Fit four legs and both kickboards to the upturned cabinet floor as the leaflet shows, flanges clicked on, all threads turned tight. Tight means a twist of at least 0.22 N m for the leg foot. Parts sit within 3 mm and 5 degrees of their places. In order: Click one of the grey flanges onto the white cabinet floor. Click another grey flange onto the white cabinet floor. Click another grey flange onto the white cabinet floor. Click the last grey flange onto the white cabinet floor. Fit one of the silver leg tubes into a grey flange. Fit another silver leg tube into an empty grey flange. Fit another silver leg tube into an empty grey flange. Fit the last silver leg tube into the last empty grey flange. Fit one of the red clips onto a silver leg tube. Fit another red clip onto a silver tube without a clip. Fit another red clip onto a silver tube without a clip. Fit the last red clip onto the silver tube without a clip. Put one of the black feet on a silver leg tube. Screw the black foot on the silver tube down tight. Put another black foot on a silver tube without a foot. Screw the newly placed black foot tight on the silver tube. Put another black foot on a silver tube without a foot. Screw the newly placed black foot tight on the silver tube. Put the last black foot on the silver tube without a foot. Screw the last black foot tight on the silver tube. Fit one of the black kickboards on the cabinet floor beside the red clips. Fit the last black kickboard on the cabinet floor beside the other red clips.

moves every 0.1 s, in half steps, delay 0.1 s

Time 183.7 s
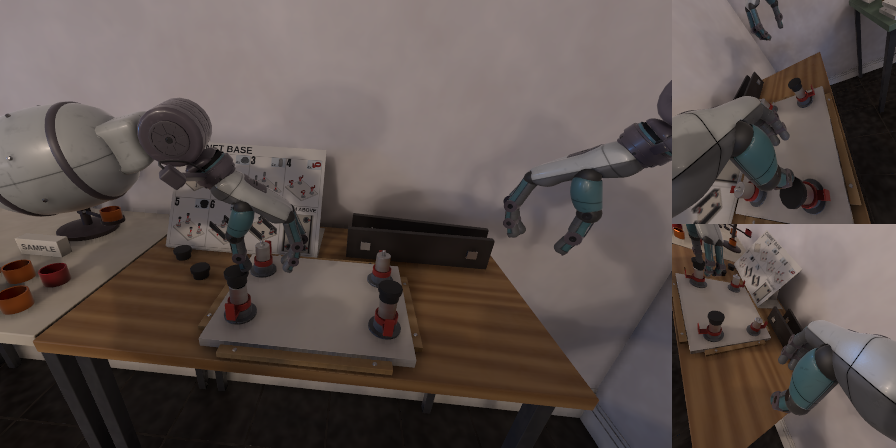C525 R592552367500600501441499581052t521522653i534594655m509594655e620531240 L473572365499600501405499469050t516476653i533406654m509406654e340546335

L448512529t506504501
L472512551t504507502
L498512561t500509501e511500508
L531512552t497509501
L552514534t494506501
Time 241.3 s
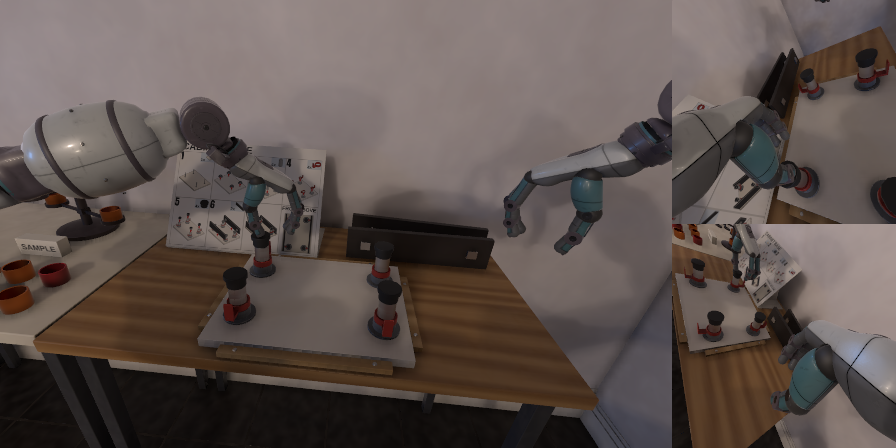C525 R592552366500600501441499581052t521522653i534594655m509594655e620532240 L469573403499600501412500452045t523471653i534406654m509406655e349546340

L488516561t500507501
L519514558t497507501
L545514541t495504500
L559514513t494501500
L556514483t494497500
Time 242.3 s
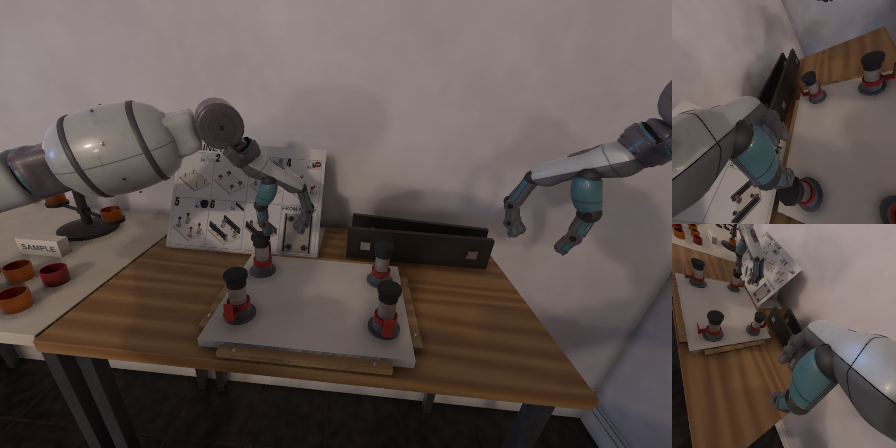C525 R592552366500600501441499581052t521522653i534594655m509594655e620531240 L474573403499600501412499452049t517475653i534406654m509406655e354546343

L442514519t506503501e460504476
L461514547t504506501
L488514561t500507501
L519514558t497507501
L545514541t495504501
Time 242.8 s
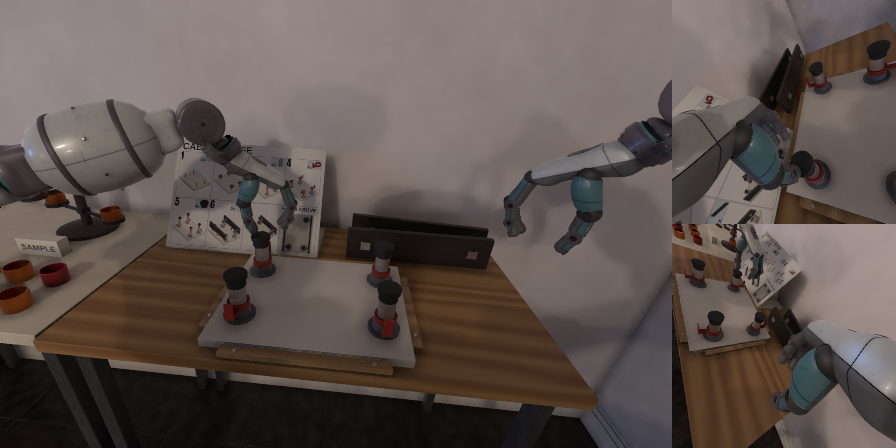C525 R592552366500600501441499581052t521522653i534594655m509594655e620532240 L466573410500600500413500451052t527478653i534406654m509406655e348546340

L559514513t494502501
L558514483t495497500
L537514456t497494500e498504498
L511514442t502492500e471502484
L479514443t507492500e451506473
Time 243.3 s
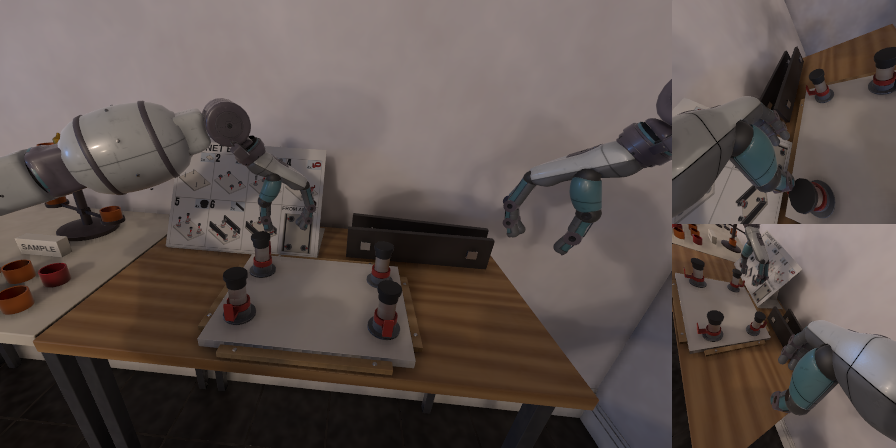C525 R592552367500600501441499581052t521522653i534594655m509594655e619531240 L477573408499600500412499452056t513482653i534406654m509406655e357546345

L455514459t510495500e440506467
L442514489t510499500e444504468
L444514517t509505501e460502476
L470514541t505509502e491504493
L498514549t500512502
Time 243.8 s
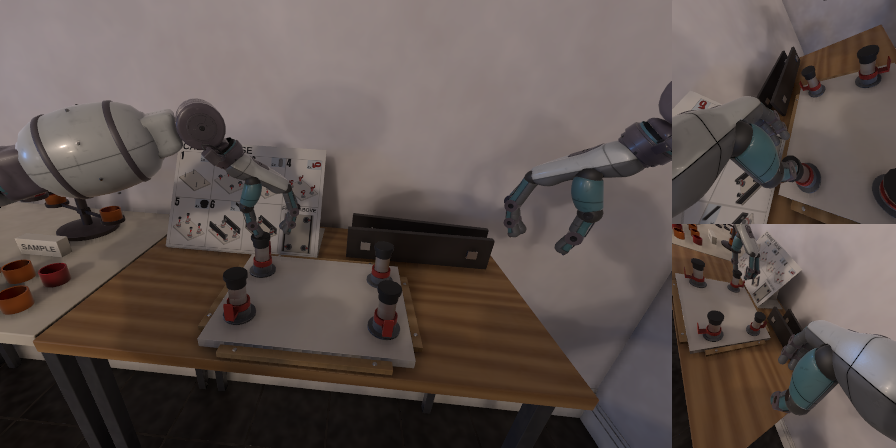C525 R592552366500600501441499581052t521522653i534594655m509594655e620531240 L467573404500600500412500452043t528469652i534406654m509406655e347545339

L510514537t495512502
Lt492508501
Lt490503500
Lt489501500
Lt488500500
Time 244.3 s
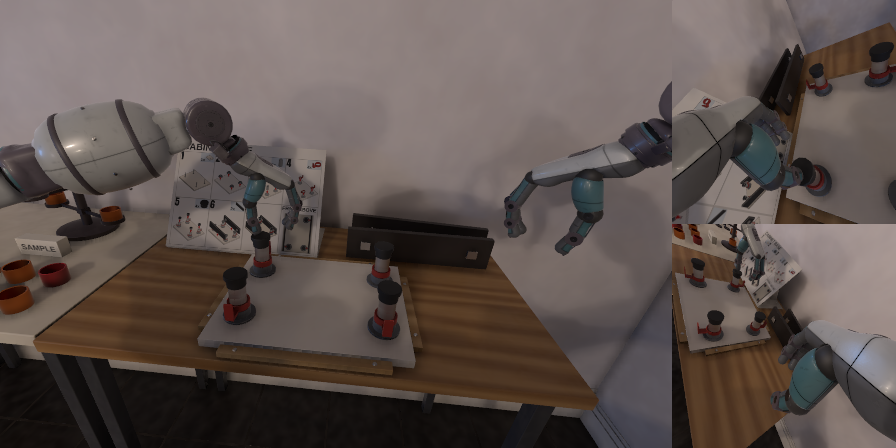C525 R592552366500600501441499581052t521522653i534594655m509594655e620531240 L468573409499600499413499451056t528482654i534406654m509406655e350545341

L495506507t489499500
L495490507t488499499
L491484497502496498500t491498499
L484486478502486498500t500498500
L478496461502478500500t505498500
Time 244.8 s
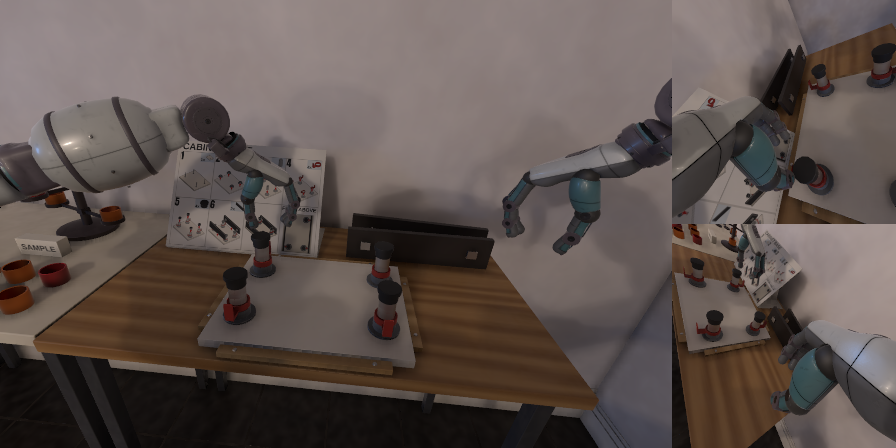C525 R592552367500600501441499581052t521522653i534594655m509594655e619531240 L467571409500600500414500449054t515480653i534406654m509406655e350545341

L475500457502474500500t506499500
L479508467500480500500
L489524483t502500500
L497532496498496500500e493504495
L502530502e498504498
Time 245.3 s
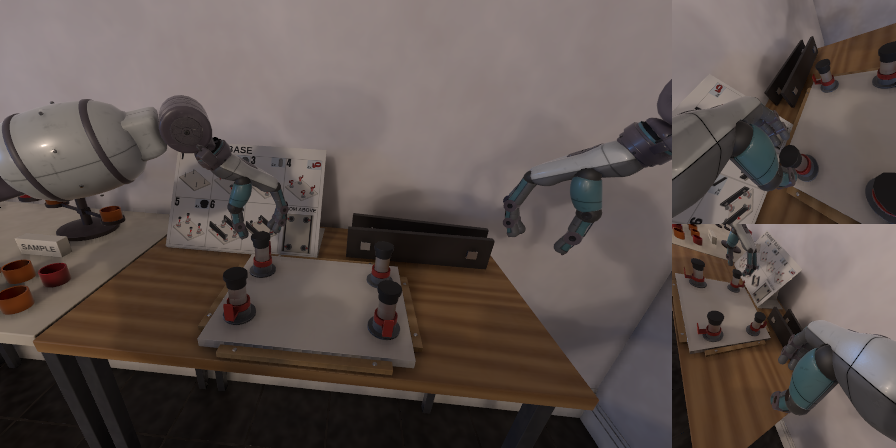C525 R592552367500600501441499581052t521522653i534594655m509594655e619531240 L462574402500600500423500437052t521479653i534406654m509406655e342545336

L500516502500500500500e498502498
L500510500t501492499i499504500m500504499
Lt500499500i500501500m500502500
Lt500495500i500502500m500503500
Lt501487498i499507499m500507499
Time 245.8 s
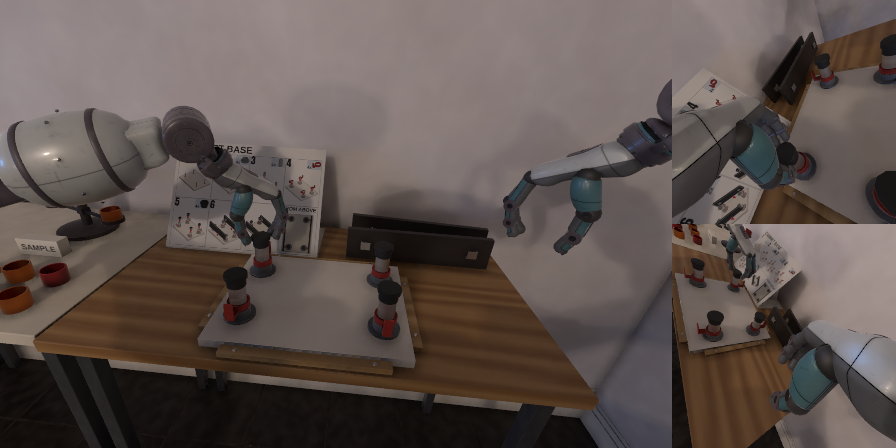C525 R592552367500600501441499581052t521522653i534594655m509594655e620531240 L462577402500600500423500436047t522475653i534408654m509408654e341546336

Lt500499500i500503500m500502500
Lt500503500i500504500m500504500
Li500498501m500505501
Lm500509500
Lt500494499i500503499m500501499
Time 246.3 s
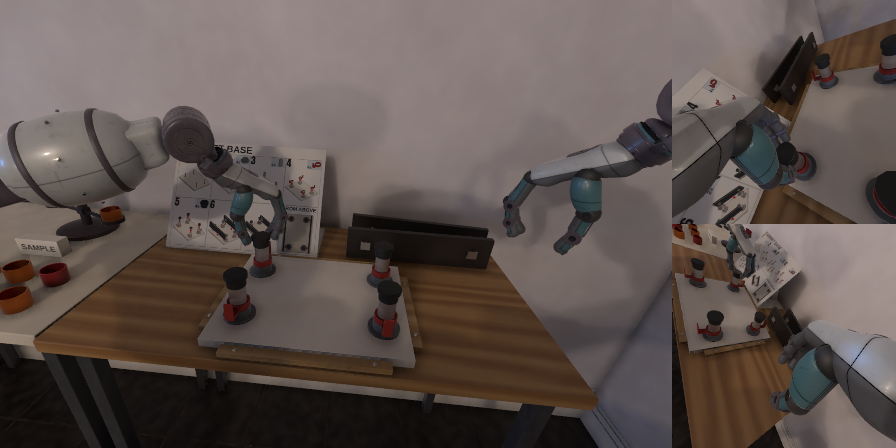C525 R592552367500600501441499581052t521522653i534594655m509594655e619531240 L463577402500600500423500436041t522475653i533411655m509415655e341546336

Lt501481497i499510498m500506497
Lt502470493i499515497m499511495
Lt503470492i499514497m499513495
Lt502475494i499513497
Lt502479495i499511497m500511496
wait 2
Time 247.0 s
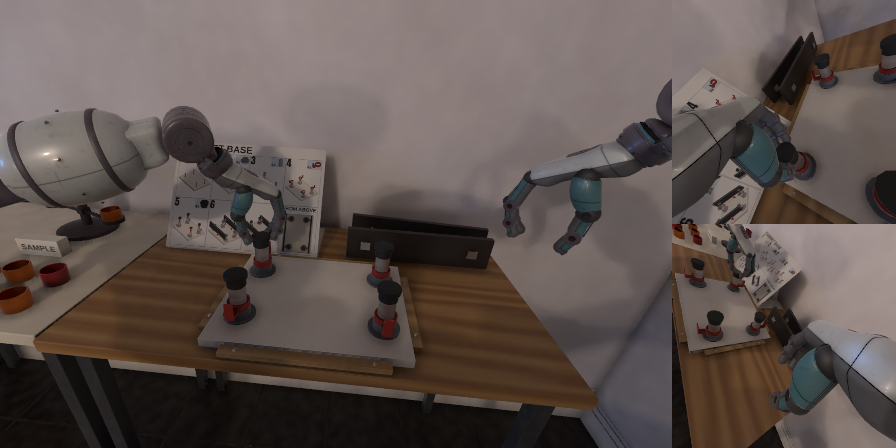C525 R592552367500600501441499581052t521522653i534594655m509594655e619531240 L462577402500600500423500436035t521471653i534415654m509416654e341546336

L500500500500522500500
L500500500500546500500
L500500500500562498500
L502500500500568498500
L502500498500572498500e531508519
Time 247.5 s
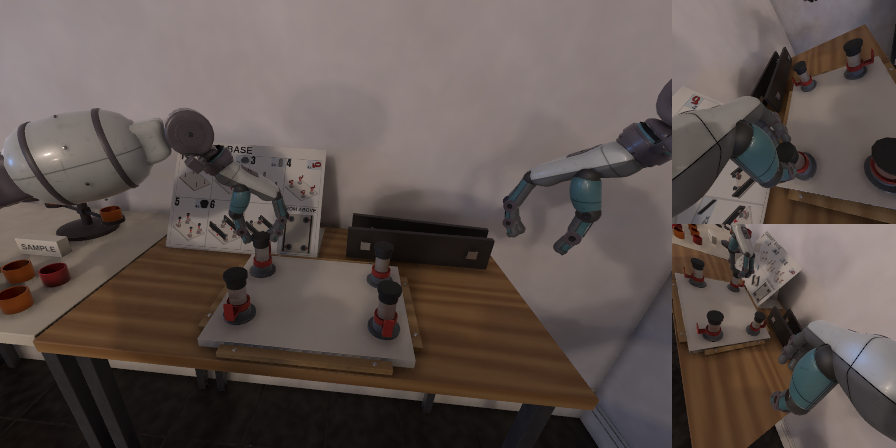C525 R592552367500600501441499581052t521522653i534594655m509594655e620531240 L462577402500600500407500463035t523471653i534414654m508416654e342547336

L500498498500572500500t500476493i498513497m500511496
L500498498500568500500t500473492i498515496m500513495
L500498498500560500500t499470491i498517496m500514495
L500498498498552500500
L500498498498542500500t497470491
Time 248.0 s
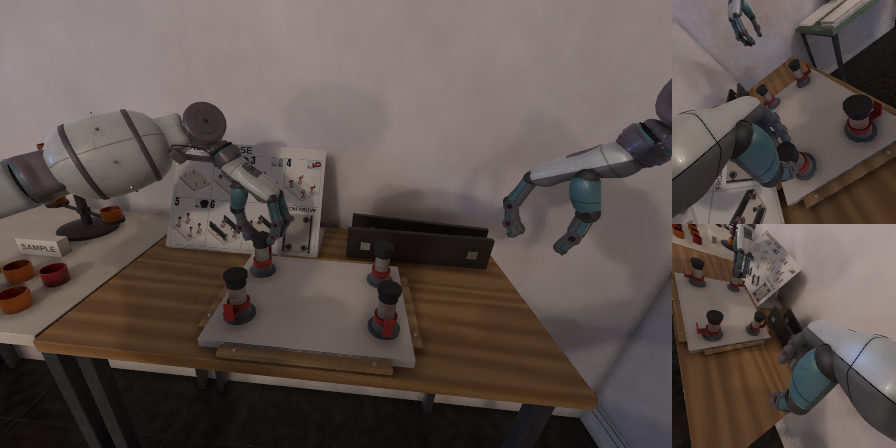C525 R592552367500600501441500581052t521522653i534594655m509594655e620531240 L463577402501600501402501519034t526470653i534414654m508417654e352549342

L499498496500530502500e527496514
L499498496500520502500
L499498496500516502500t495470491
L499498496500516500500
L497498496500514500500
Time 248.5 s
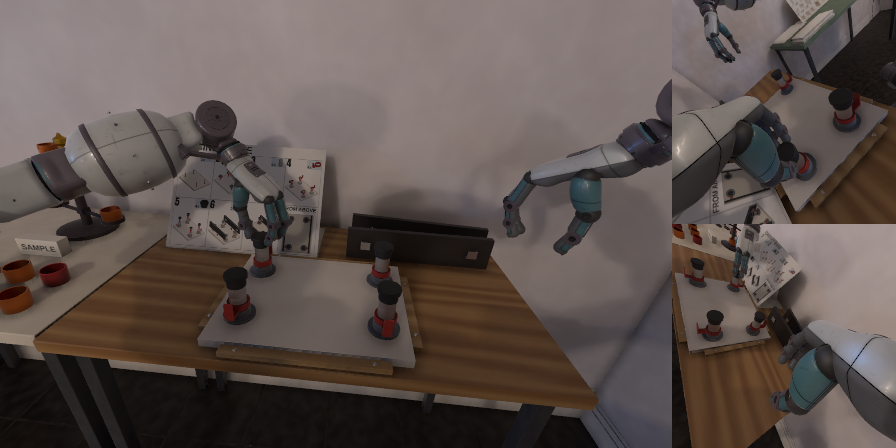C525 R592552367500600501441499581052t521522653i534594655m509594655e620531240 L463577402501600501408500538034t526470653i534414655m508417654e358550345

L498498498500514500500
L498498498500514502500
L498498498500514502500t494470490
L498498498500514500500
L498498498500514500500
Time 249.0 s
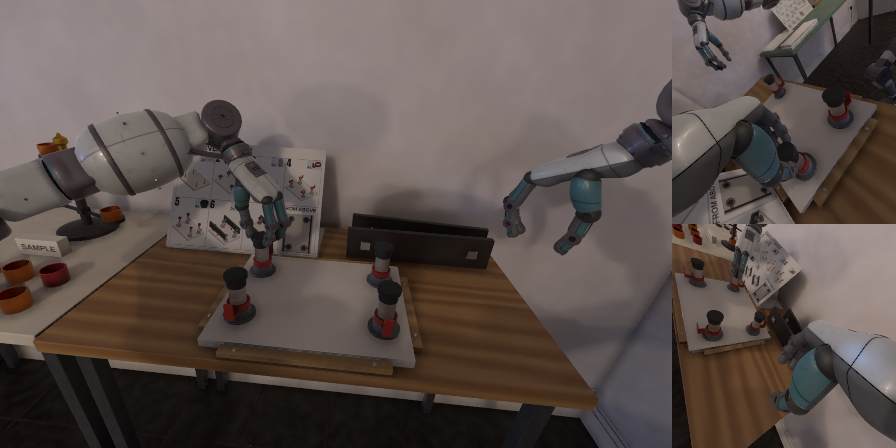C525 R592552367500600501441499581052t521522653i534594655m509594655e620531240 L463577402501600500412500548034t525470653i534414655m508417654e361550346

L498498498500514502500
L498498498500516502500
L498498498500524502500
L500498498500498500500t493471490m501513495
hold
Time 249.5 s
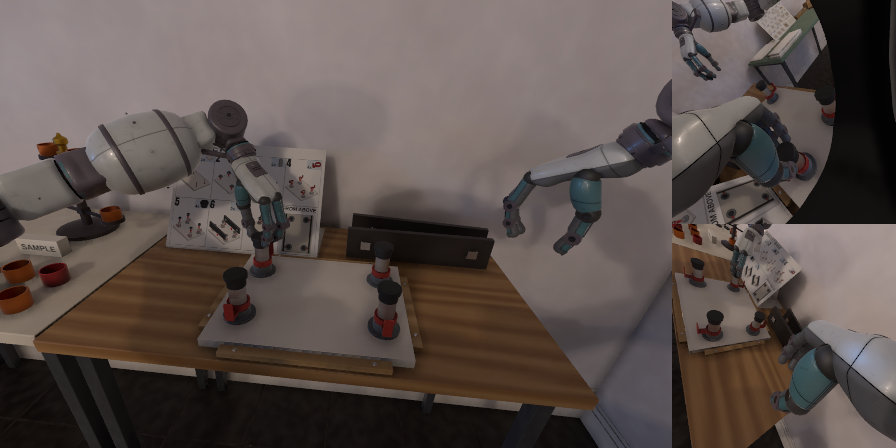C525 R592552367500600501441499581052t521522653i534594655m509594655e620531240 L463577402501600500420500559034t525470653i534414655m508417654e365550348

hold
hold
hold
Lt496476493i498513496m500511496
Lt498491498i499505499m500504499
Lt500501500i500499500m500499500
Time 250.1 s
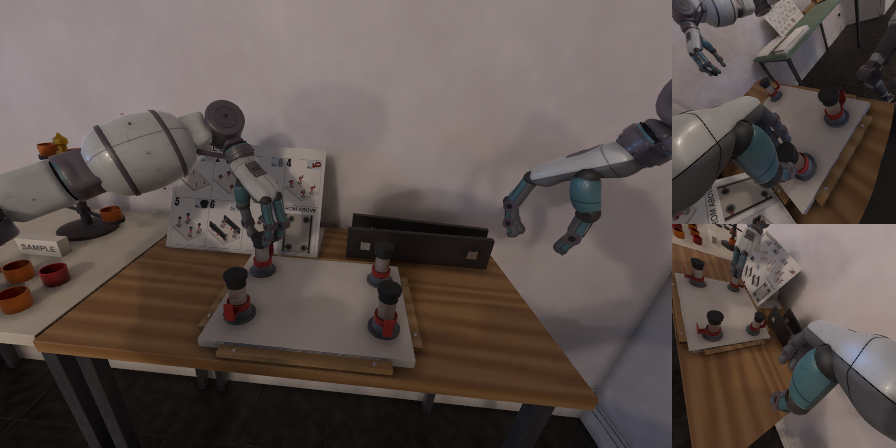C525 R592552367500600501441499581052t521522653i534594655m509594655e620531240 L463577402501600500415501553035t523471653i534414654m508416654e363550347

hold
L500500500i500499500m500499500
Lt499500500m500499500
Lt499502500i500498500m500498500
Lt499504500i500496500m500496500
hold
Lt500501500i500498500m500497500
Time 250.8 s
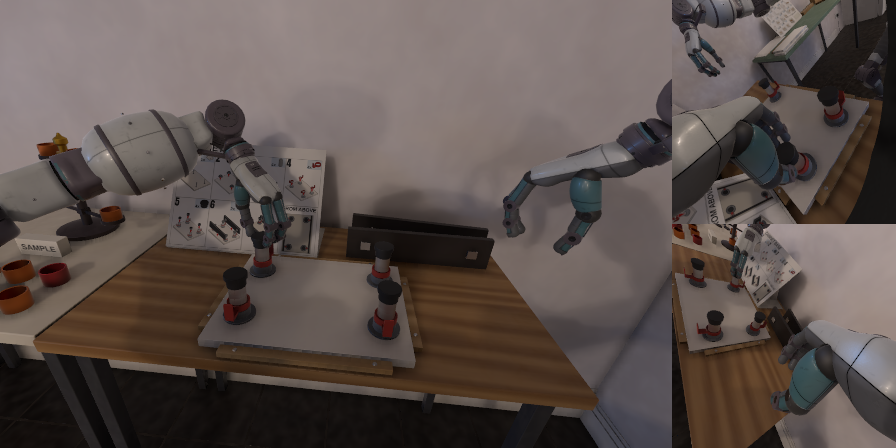C525 R592552367500600501441499581052t521522653i534594655m509594655e619531240 L463577402501600500416500554044t522475653i534410655m508412655e364550347

Lt500499500m501498500
Li500501500
Lt499499500
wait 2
L500478502t500503501i500496500m500497500
L501458506500496500500
L504450524500482500500t500503500
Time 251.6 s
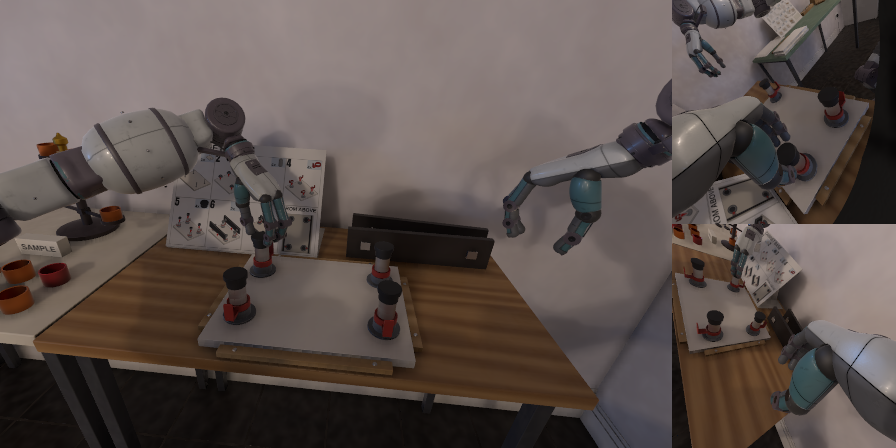C525 R592552367500600501441499581052t521522653i534594655m509594655e620531240 L463575402501600500416500554049t521476653i534407655m509407655e364550347

L507470543500466500500e503480504
L509514557500458500500e498494500
L510558559500458500500e495514497
L508578547500466500500e493526493
L505564532502476500500
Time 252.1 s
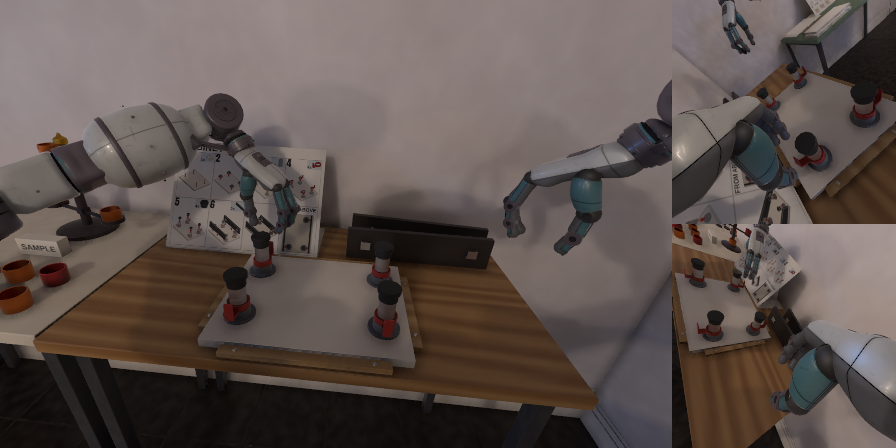C525 R592552367500600501441499581052t521522653i534594655m509594655e620531240 L465576414500600499404500527052t521478653i534406655m509406655e365548348

L500546514
L496536503
L492524501
L486516502
L482508501
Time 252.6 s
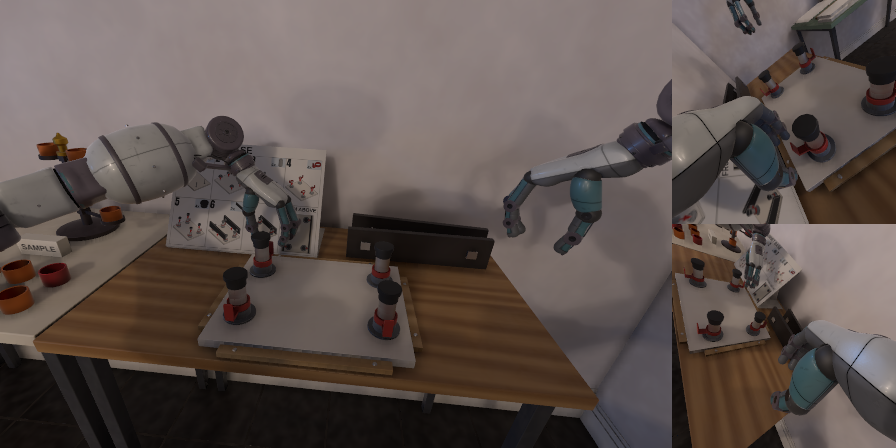C525 R592552367500600501441499581052t521522653i534594655m509594655e620531240 L464586417500600500402500520052t521478653i534406655m509406655e364552347

L482502501
L486498500
L488500502
L492500501
L494500501
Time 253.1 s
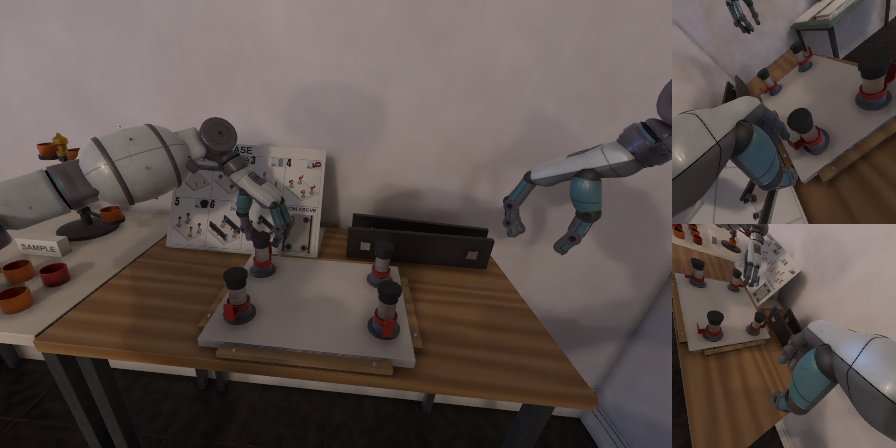C525 R592552367500600501441499581052t521522653i534594655m509594655e619531240 L460587417500600501402500520052t521478653i534406655m509406655e361553346

hold
hold
hold
R492502524500506500500 L506500499
R484504551500514500500 L512496500
R471514584500522500500 L510474500
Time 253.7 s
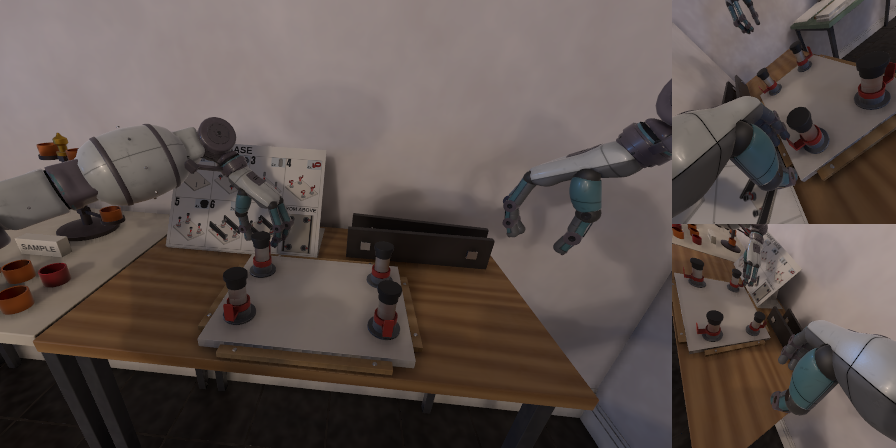C525 R591552368500600501442499582052t521522653i534594655m509594655e619531241 L460587417500600500402500520052t521478653i534406655m509406655e361553346

R466524603500530500500t500502500i500498500m500498500 L502448500500498500500
R460532614500534500500t500506500i500495500m500495500e457492584 L489416494500494500500e486462500
R458532618502534498500t500505500i500495500e451490587 L473400484500488500500e471452495
R459532620504534497500t500501500i500499500m500499500e444494592 L446400468500476500500
R457536622504534497500t500508499i499496499m500496499e436496593 L424416454500464500500
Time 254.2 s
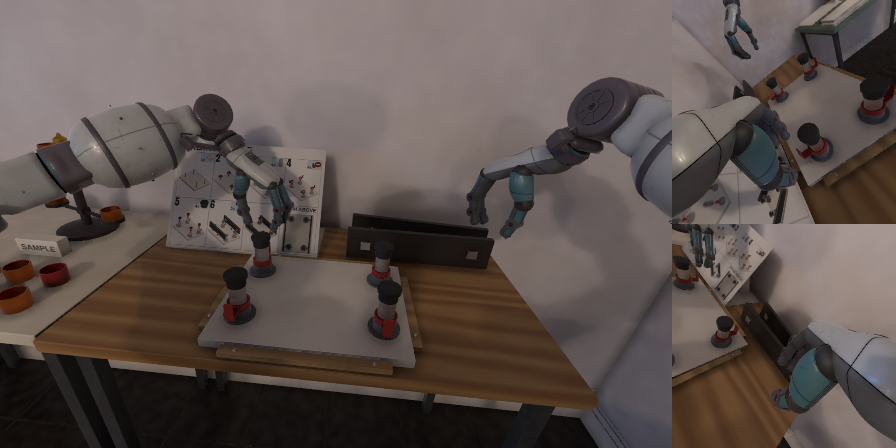C525 R583558393499600499464500593044t521526653i534590655m509590655e610530260 L459572416500600501401500516052t521478653i534406655m509406655e359546346

R457540620502536498500t500499500i500499500m500498500 L404436443500456500500
R457540620502536498500t500502500i500498500m500498500 L394450436500452498500
R459542622504534497500t501510498i500494499m500494498 L390464435500450498500
R459544620504534497500t500499500i500501500m501500500 L390470433498448498500
R460544614504532497500i500502501e386498595 L390478433498448498500
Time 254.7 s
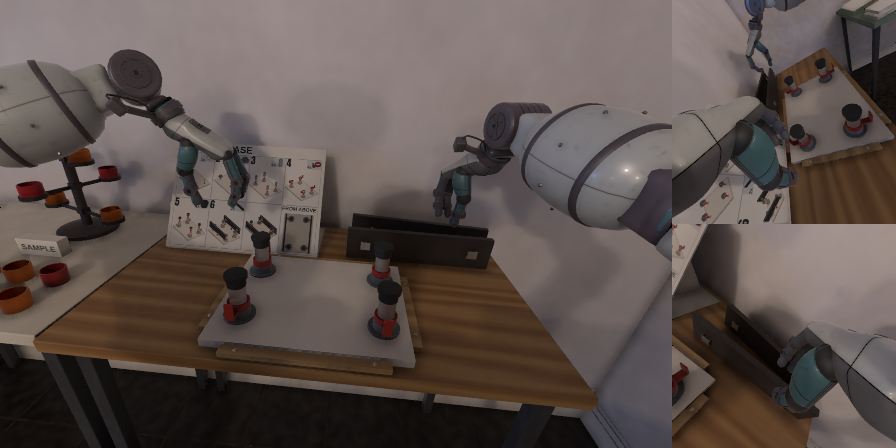C525 R573567423499600499493501600035t522531652i534586654m509586654e590530285 L436556402500600502402501479052t521478653i534406655m509406655e331540328

R464542605502530498500 L390482433498448498500
R473534581504524497500t500498501i500501500 L390488433498450500500
R481528558504518497500 L396492436500452500500
R495516531 L414500445500460500500
L436504458500470500500
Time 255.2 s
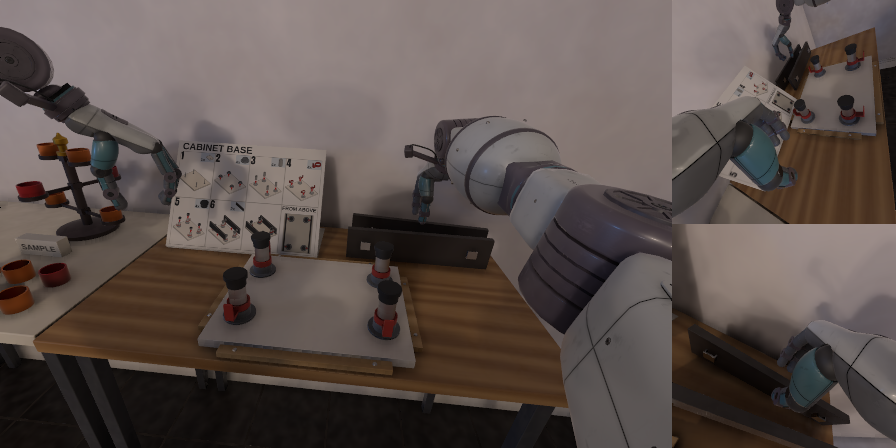C525 R565576445499600500515500599040t521528653i534588655m510588654e561530305 L408552385501600501421501438052t521478653i534406655m509406655e306533299

L466506477498482500500
L489504492
hold
hold
hold
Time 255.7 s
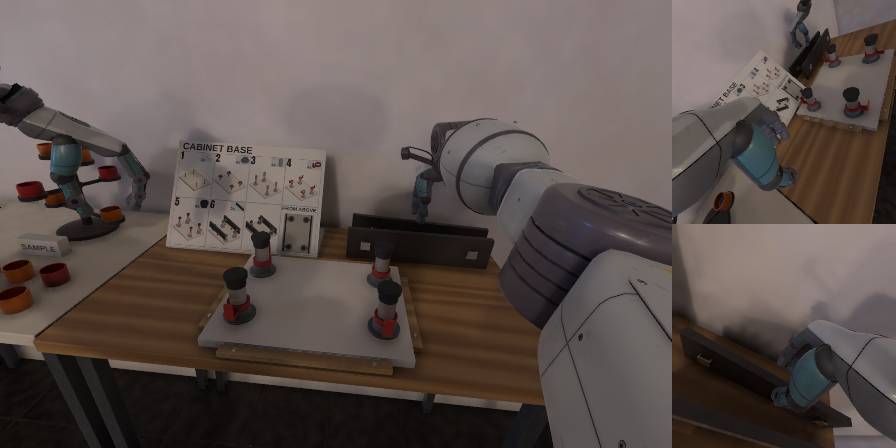C525 R565577447500600501517499599040t521528653i534588654m510588654e559531306 L400553379501600501431501427052t521478653i534406655m509406655e300530287

R498512500
R498526500498500500500
R498540502
R498542502
R498540500
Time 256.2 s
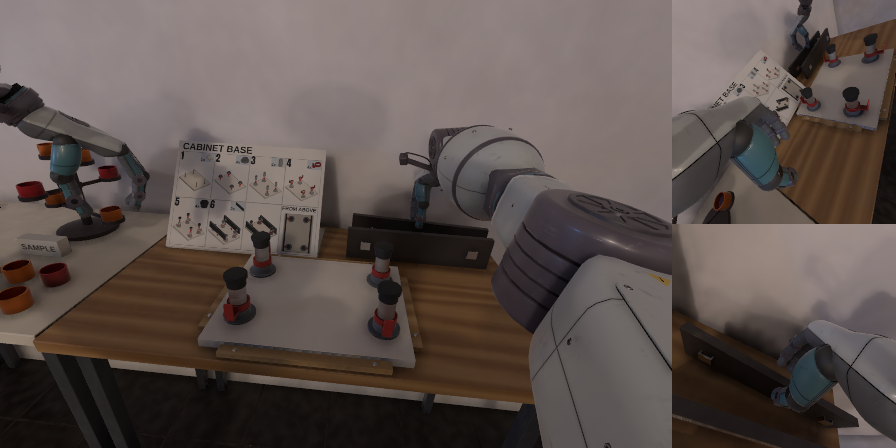C525 R565581447500600500516500599040t521528653i534588654m510588654e557533307 L400553379501600501431501428052t521478653i534406655m509406655e300530287

R500536498t500502500i500499500m500498500
R500528500t500506500i500495500m500495500
R500520500
Ri500496500
R500504500t500507498i500497499m499497499
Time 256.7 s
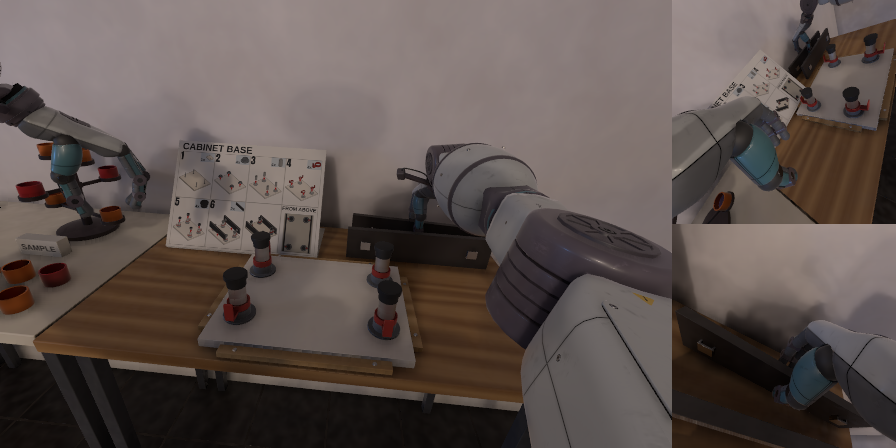C525 R565589447500600500516500599031t522533653i534584654m510584654e557537307 L400553379501600501431501428052t521478653i534406655m509406655e300530287

Rt499500500i500499500m500499500
Rt500502500i500497500m500496500
R500500500t500501501
Rt500504500i500496500m500496500
Rt500504500i500496500m500496500
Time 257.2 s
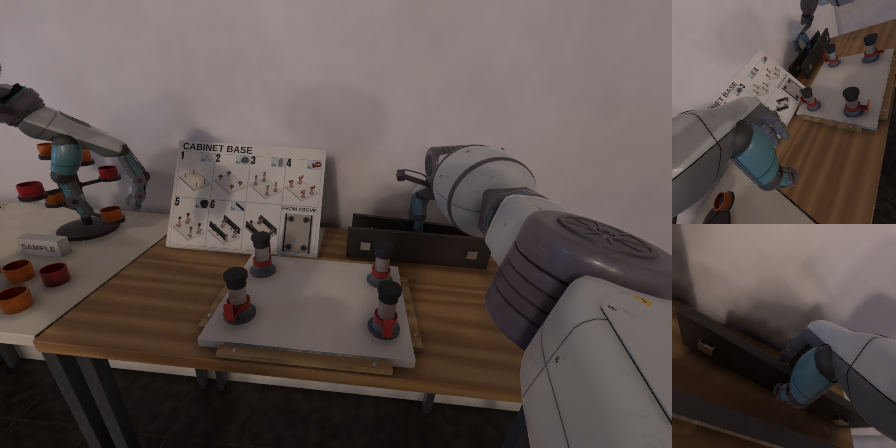C525 R565590447500600500516500599023t521536653i534580654m509579654e557538307 L400553379501600501431501428052t521478653i534406655m509406655e300530287

Rt500504500i500496500m500496500
Rt500499500i500496500m500496500
Ri500496500m500496500
Ri500496500m500495500
Ri500496500m500495500
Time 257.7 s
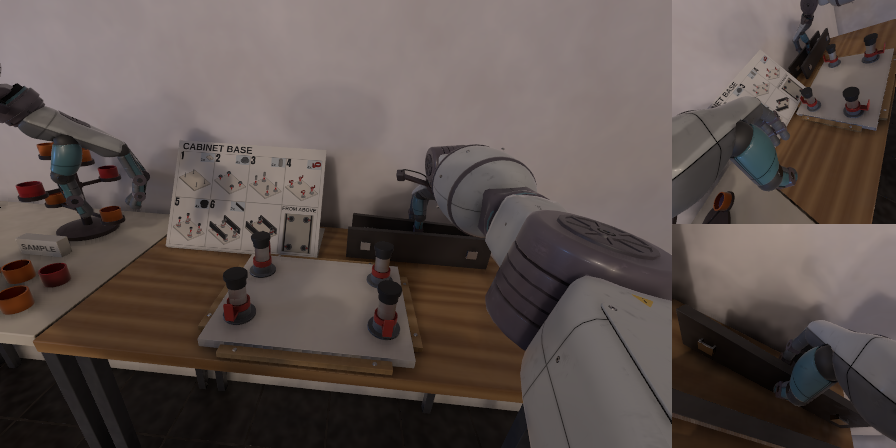C525 R565590447500600500516500599016t521538653i534574654m509573654e557538307 L400553379501600501431501428052t521478653i534406655m509406655e300530287

Ri500496500m500501500
Ri500495500
Rt501509498i499497499m499495498
Rt502524493i498490496m499487495
Rt504538485i496484492m498482491
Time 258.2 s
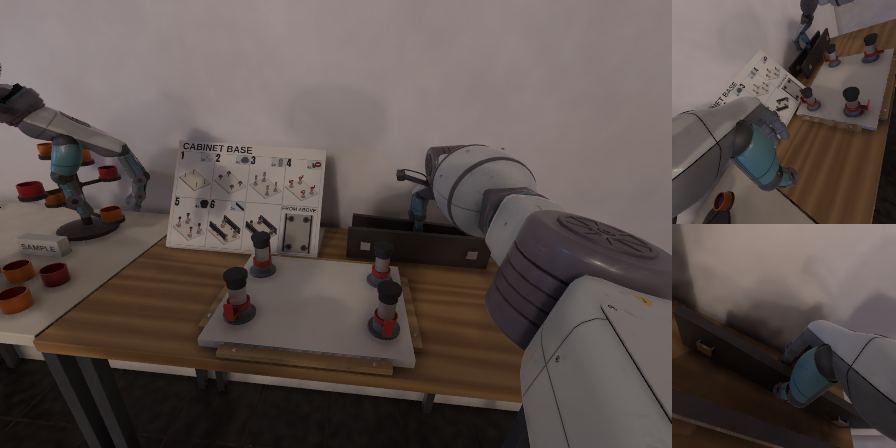C525 R565590447500600500516500599013t521537653i534570655m509571654e557538307 L400553379501600501431501428052t521478653i534406655m509406655e300530287

Rt505540482i496481491m498481490
Rt505540482i496480491m498480490
Rt506539483
hold
Rt506539483
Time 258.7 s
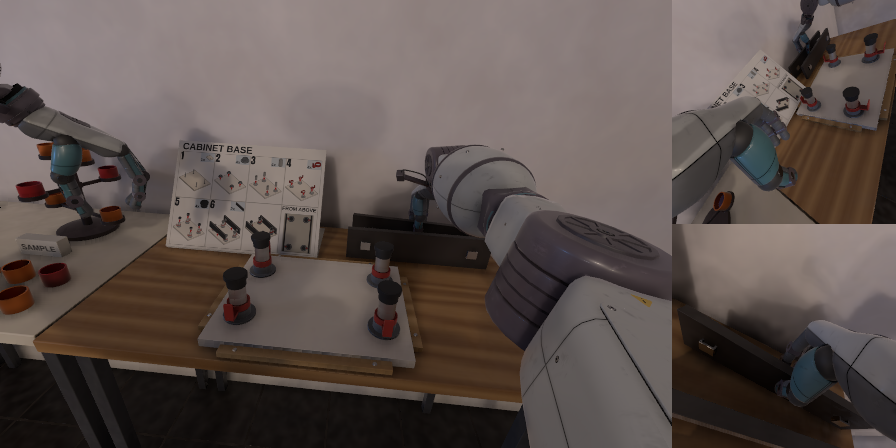C525 R564590447500600500516500599009t520540653i532570654m502570654e557538307 L400553379501600501431501428052t521478653i534406655m509406655e300530287

R500496500
R500476500
R500448500t505539483m505480489
R500414500e496450503
R495396495i498478490m501482490
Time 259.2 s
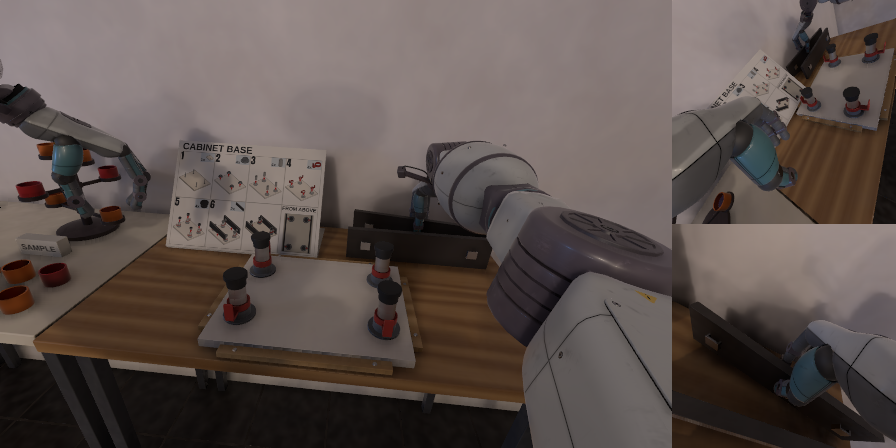C525 R565586447500600500516500599009t522540653i532571655m506568654e558536307 L400553380501600500431501428052t521478653i534406655m509406655e300530287

R478396477500500498500t502540482i498480491m494484491
R460412456
R447434438500498500500i494482492m501481490
R438452427500496500500e583474446
R427466423e571476448
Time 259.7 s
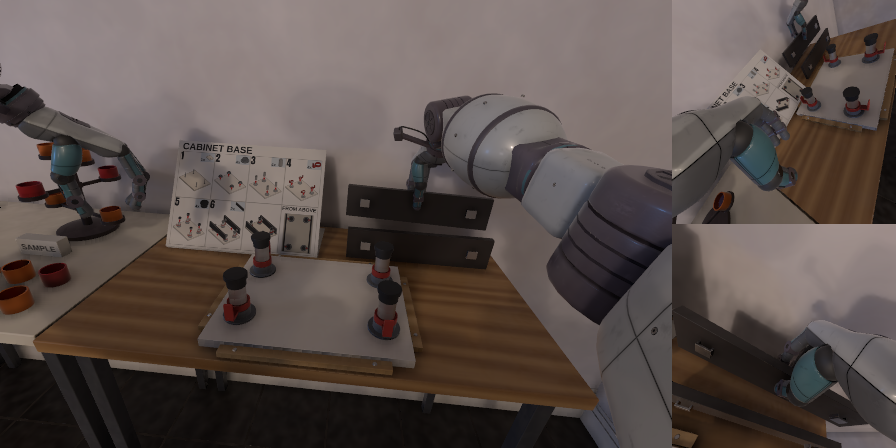C525 R558565440501600501516499599009t521540653i536569654m509570654e569525301 L400553379501600501431501428052t521478653i534406655m509406655e300530287

R421472422e556480457 L498500500
R417482424496496503500e540486469
R414486431e527486477
R409494440498496500500t506540483e514490488
R404498447498496500500e502490498
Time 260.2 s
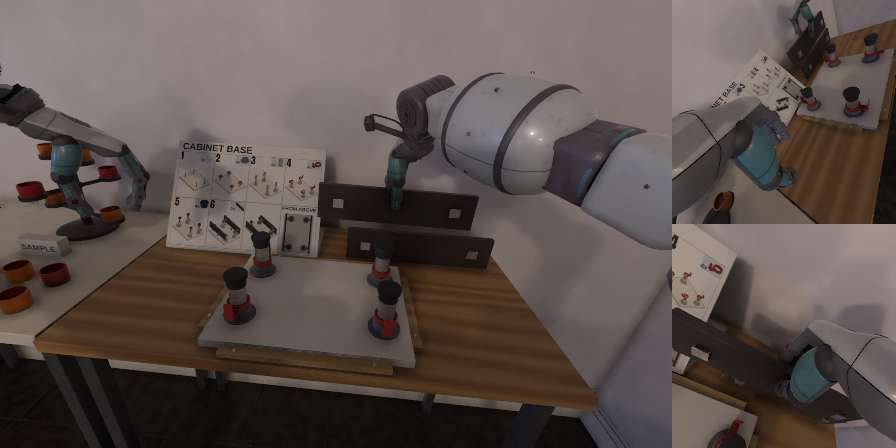C525 R538559422501600501513499599009t520540653i535568654m513570655e583520290 L400553380501600501431501428052t521478653i534406655m509406655e300529287

R398504460498496500500e487498510
R395508474498494502500e475500520
R391522491t507540482m494480489e459504533
R395528505498496500500e447502539
R409542511498496500500e451516536
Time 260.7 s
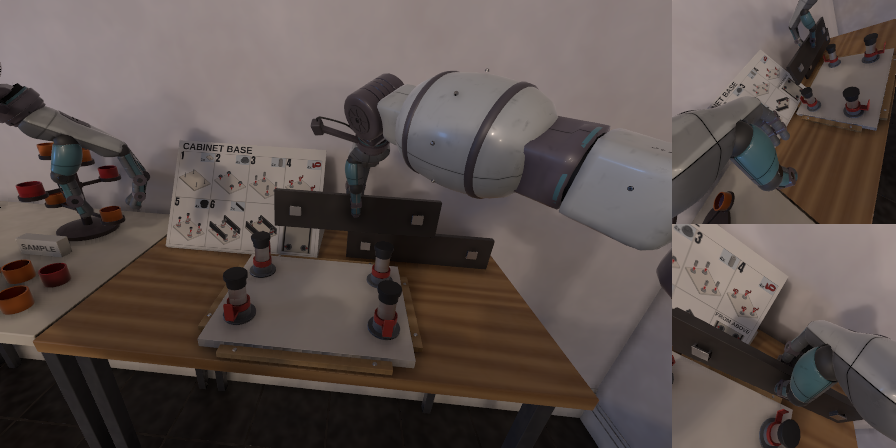C525 R513561413501600501510499600009t520539653i535568654m513570655e579520293 L400553379501600501431501428052t521478653i534406655m509406655e300530287

R429554511e458524531
R461558508
R486544504
R502526498t508540482
hold
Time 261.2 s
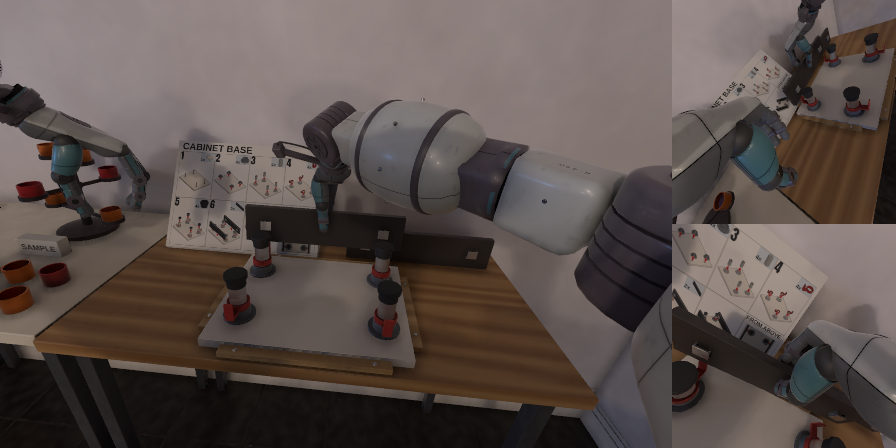C525 R498574415501600500508500600009t521540653i535568654m513570655e571525300 L400553380501600500431501428052t521478653i534406655m509406655e300529287

Rm494479488
hold
hold
R498502498504504489500
R495506497507508481500
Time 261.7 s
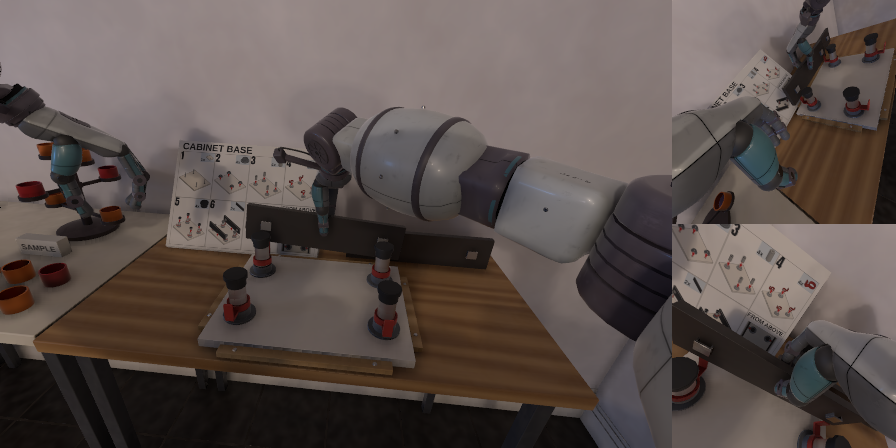C525 R498575415500600500508500600009t521540653i535569654m510570655e571526299 L400553380501600501431501428052t521478653i534406655m509406655e300529287

R493508495507506483500
R495510493
R499512492t509540482
R501506494
R500502498
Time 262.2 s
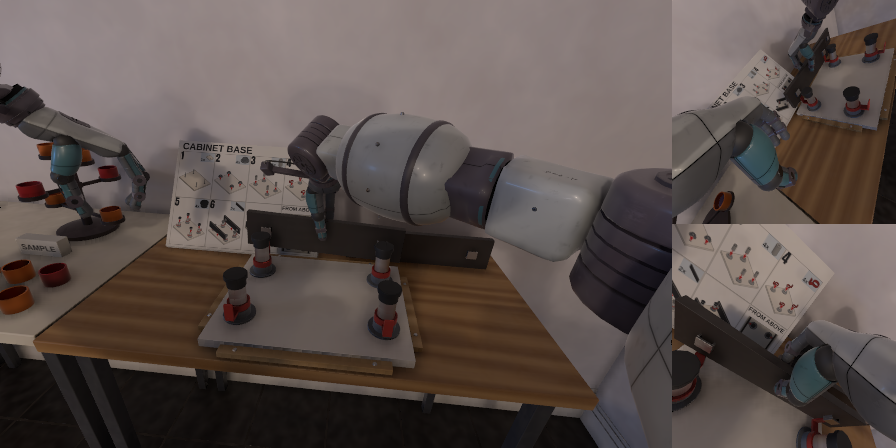C525 R498578414509599504511495599009t522539653i535569654m510570654e570525300 L400553380501600501431501428052t521478653i534406655m509406655e300529287

hold
hold
R500496498
hold
R500494498498500498500
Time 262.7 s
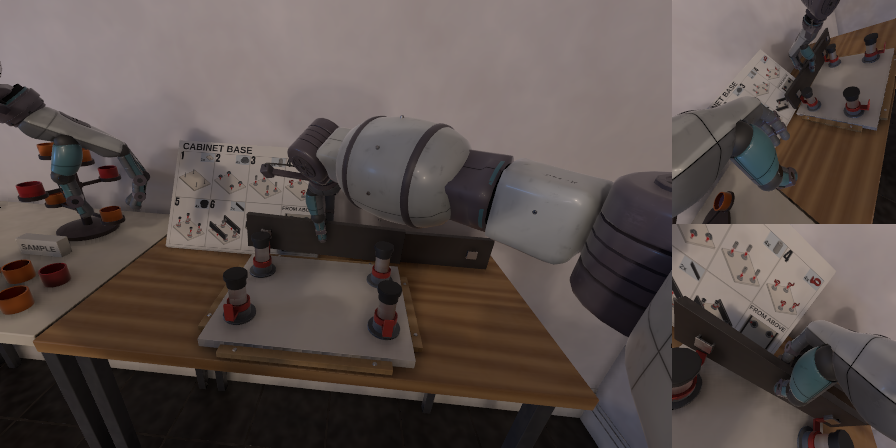C525 R498579414509599504511495599009t522539653i535569654m510570654e570525300 L400553380501600501431501428052t521478653i534406655m509406655e300529287

R500492500497498496500
R500492498497498494500
R499496496
Re498490500
hold
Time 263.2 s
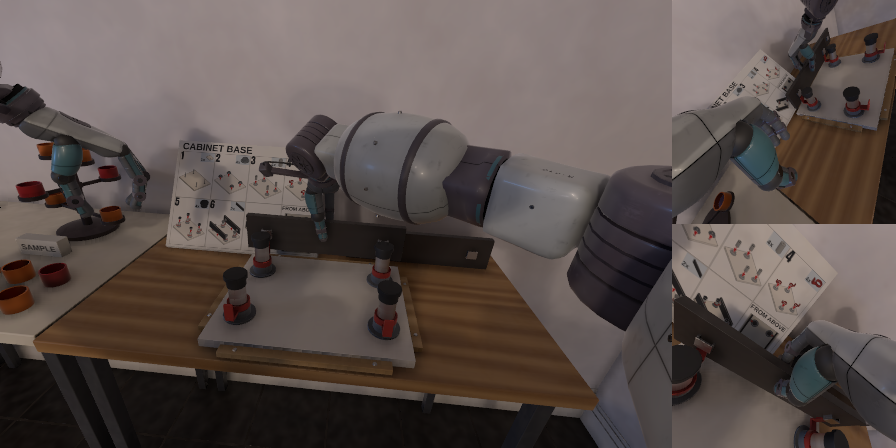C525 R498578413512599503510496599009t522539653i535569654m510570654e569524301 L400553380501600501431501428052t521478653i534406655m509406655e300529287

hold
hold
R500500500
R500504500
R500506500
R500506500
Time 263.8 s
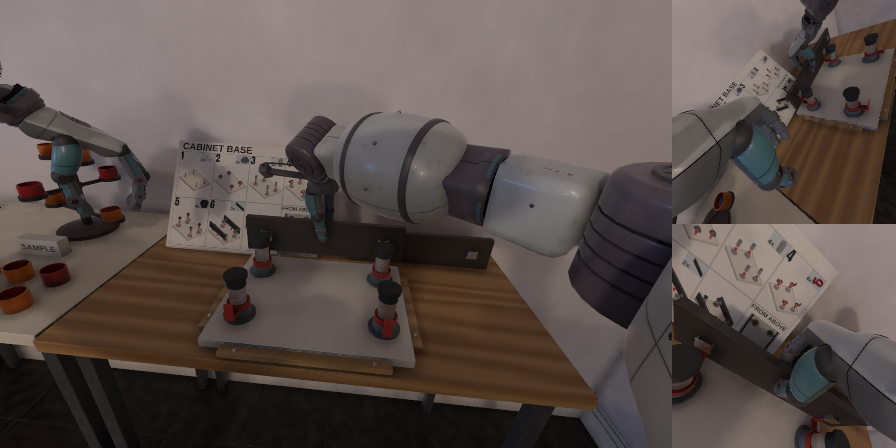C525 R498578413512599503510496599009t522539653i535569654m510570654e569524301 L400553380501600501431501428052t521478653i534406655m509406655e300529287

R500506498
R500506498
R500506498
R500506500
hold
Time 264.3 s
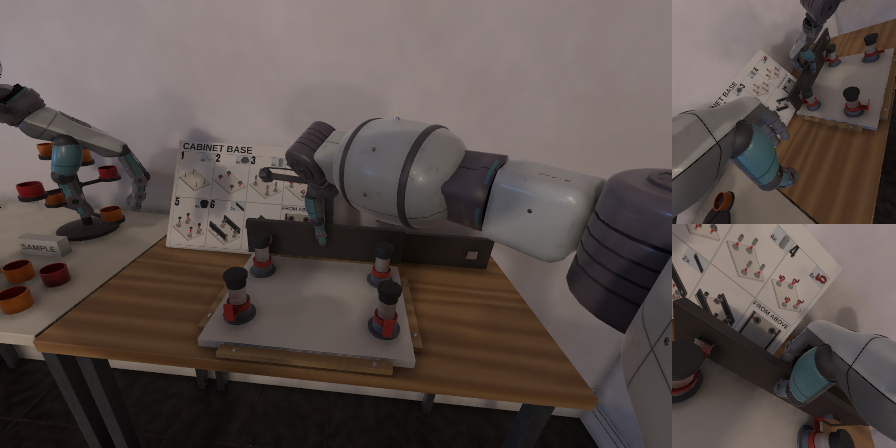C525 R498581413512599503510496599009t522539653i535569654m510570654e569525301 L400553380501600501431501428052t521478653i534406655m509406655e300529287

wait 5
R500496498
hold
hold
hold
R500506500
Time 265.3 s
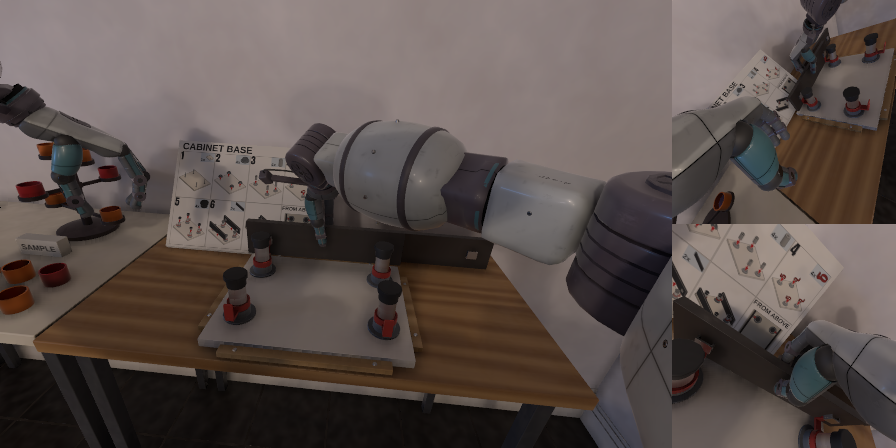C525 R498581413512599503510496599009t522539653i535569654m510570654e569525301 L400553380501600501431501428052t521478653i534406655m509406655e300529287

R500514500t510540482m497478487
R500520500
R498518500
R498516500
R498512500
